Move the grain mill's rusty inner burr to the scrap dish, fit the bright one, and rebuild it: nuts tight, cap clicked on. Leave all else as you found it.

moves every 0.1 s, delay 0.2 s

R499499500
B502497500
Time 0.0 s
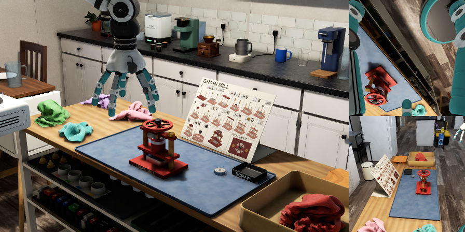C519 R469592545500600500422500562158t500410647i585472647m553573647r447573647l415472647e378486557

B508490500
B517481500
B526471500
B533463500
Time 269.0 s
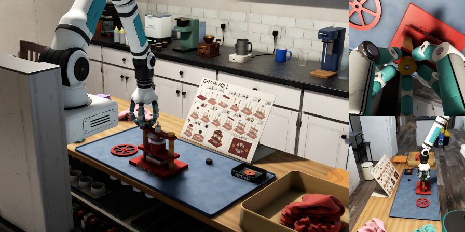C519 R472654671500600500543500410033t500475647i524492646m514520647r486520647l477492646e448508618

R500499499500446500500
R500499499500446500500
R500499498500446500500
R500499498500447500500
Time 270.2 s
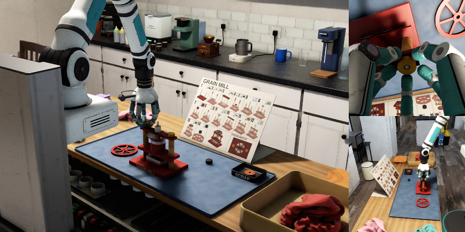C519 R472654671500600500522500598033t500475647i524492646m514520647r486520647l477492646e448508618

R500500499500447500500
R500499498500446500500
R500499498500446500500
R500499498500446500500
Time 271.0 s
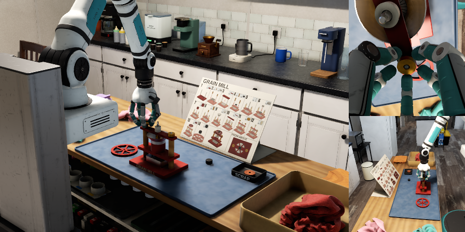C519 R472654671500600500402500521033t500475647i524492646m514520647r486520647l477492646e448508618

R501499498501447500500t500502500m499499500r500499500l501500500
R501499498501447500500t500506500i496501500m497496500r503496500l504501500
R500499499500447500500
R500499499500462500500t500506500i496502500m497495500r503496500l505502500
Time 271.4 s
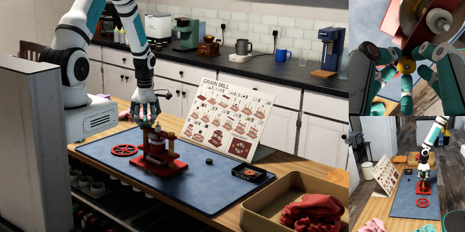C519 R472655671500600500411500454032t500476647i523492646m514519647r486519647l477493647e448508618

R500499499500483500500t500506500i495502500m496495500r503496500l505502500
Rt500501499i495502500m499499499r501500499l505502500
R500500498t500504497i497501498m497496497r503496497l503501498
R500500498500501500500t500512494i488504493m491487492r509488492l512504493
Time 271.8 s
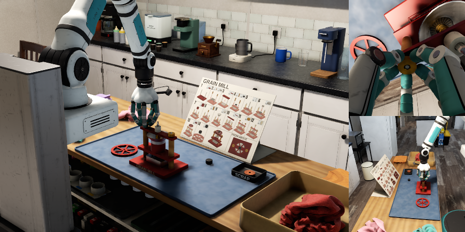C519 R472654671500600500440500420024t500480648i519494648m511516648r488516648l482494648e448508618

R500500498500516500500t500518490i480507486m486480486r515481486l521507486
R500499498500537500500t500520488i476508484m484478483r517479483l524508483
R500499498501550500500t500519489i477509485r516479484l524506484
R500499498500553500500i478510485
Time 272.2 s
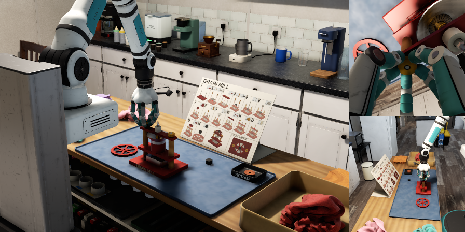C519 R472655671500600500428500431021t500482647i517493646m511515647r489515646l483496646e448508618

R500498498500554500500l523504485
R500498498500554500500
R500499498500554500500
R499499498500554500500
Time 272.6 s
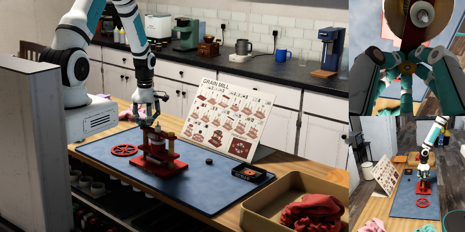C519 R472655671500600500401500512021t500482647i517493646m511515647r489515646l483496646e448508618

R499498498500553500500
R499498498500553500500
R499499498500554500500i479511485m483479483r516480485l524504485
R499499499500554500500
